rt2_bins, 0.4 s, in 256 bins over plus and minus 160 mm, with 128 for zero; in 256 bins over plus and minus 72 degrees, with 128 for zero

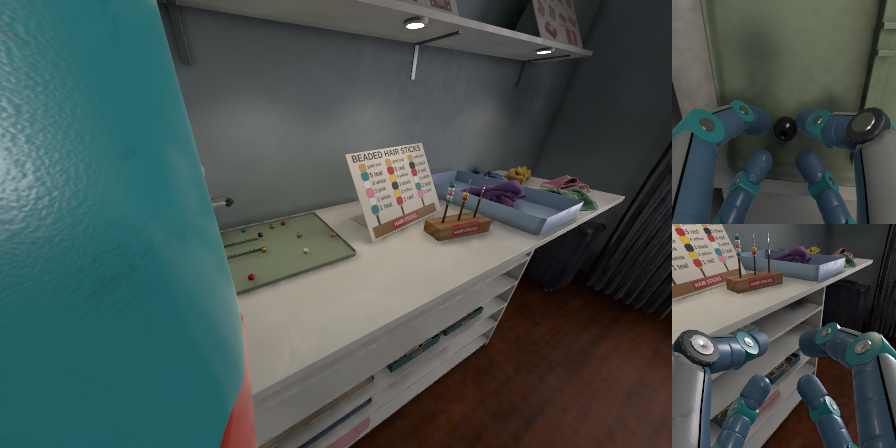R 319 -29 147, 85 53 0, 38 -61 -70, 30, tips 0 -22 123, 22 0 123, 0 21 123, -22 0 123. L 99 823 31, 2 12 -99, 66 -74 -8, 26, tips 0 20 123, 20 0 123, 0 -20 123, -20 0 123. Base. Head 58 28. Camera 124 77 406, 47 75 -47, 85 -53 0

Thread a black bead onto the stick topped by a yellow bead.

0 128 128 128 128 128 128 196 128 128 128 128 128 128 128 128 128 128 128 128 128 129 119 128 128 128 202 128 128 128 128 128 128 128 128 128 128 128 128 128 128 128 128 128
